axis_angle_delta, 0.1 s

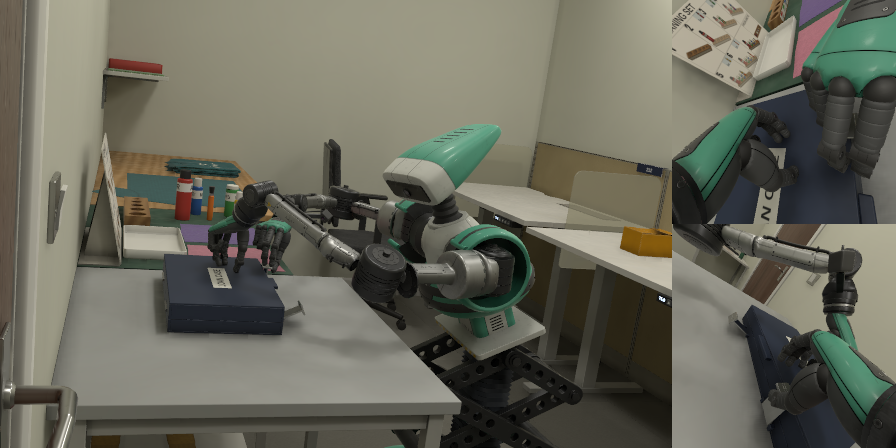R 567 -45 80, 22 42 -88, 42 77 47, 44, tips 14 17 124, 24 76 125, 6 77 125, -10 40 66, -21 39 60. L 671 -32 79, 1 -2 -100, -49 87 -2, 43, tips 14 -18 123, 23 -76 125, 6 -76 125, -10 -40 66, -21 -39 60. Base. Camera 917 1695 541, -27 -94 -19, -96 25 12

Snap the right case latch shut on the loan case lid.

right position: 1.3 -0.1 0.0; rotation: 0.31 0.84 -0.44 0.1; thumb: 0.0 0.1 0.0; index: 0.0 -0.1 0.0; ring: 0.0 0.0 0.0; little: 0.0 0.0 0.0
left position: 0.1 0.0 -1.4; rotation: -0.99 0.10 0.00 0.5; gripper: 4.4; thumb: 0.3 0.0 0.2; index: 0.0 0.0 0.0; ring: 0.0 0.0 0.0; little: 0.0 0.0 0.1
base: 0.0 0.0 0.0
